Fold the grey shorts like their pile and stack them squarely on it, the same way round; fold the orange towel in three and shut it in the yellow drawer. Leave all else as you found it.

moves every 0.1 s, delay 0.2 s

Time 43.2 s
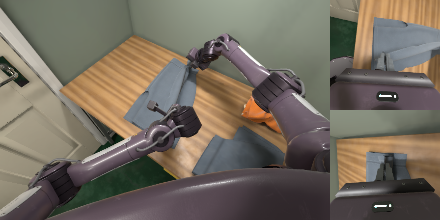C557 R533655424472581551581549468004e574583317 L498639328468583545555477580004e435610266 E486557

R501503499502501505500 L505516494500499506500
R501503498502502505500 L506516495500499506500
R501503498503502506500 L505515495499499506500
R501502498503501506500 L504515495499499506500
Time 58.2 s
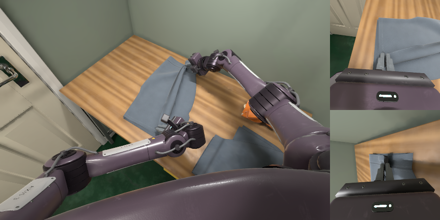C557 R530659427453564561562573471004e573589313 L494659330444570545557492582004e441606272 E486557

hold
L499499498500500500500
hold
hold
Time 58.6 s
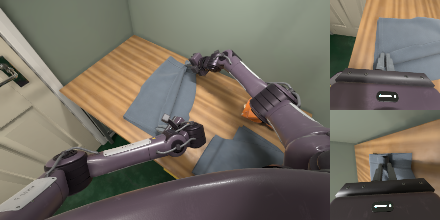C557 R531659427453564561561573470014e574589313 L494659330444570545556493582005e442606272 E486557

L499499499500500500497
hold
R499498498500500500505 L499499499500500500512
hold
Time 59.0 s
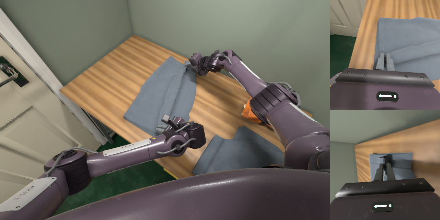C557 R531659427453564561561573470010e574589313 L494659330444569545556493582005e442606272 E486557

hold
hold
hold
hold
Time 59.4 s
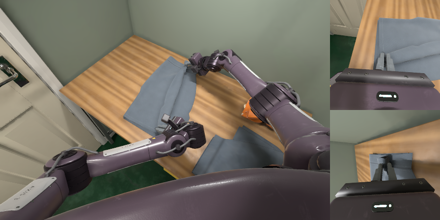C557 R531659427453564561561573470015e574589313 L494659330444569545556493582007e442606272 E486557

R500498497500500500508 L500499499500500500509
hold
R500498497500500500507 L500499499500500500509
hold
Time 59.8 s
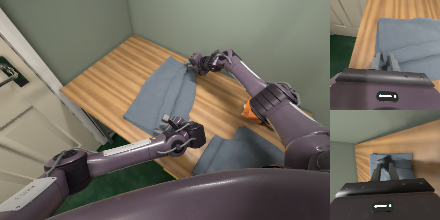C557 R531659427453564561561573470023e574589313 L494659330443569544556493582026e442606272 E486557

R499498498
hold
L499499498
R500498497
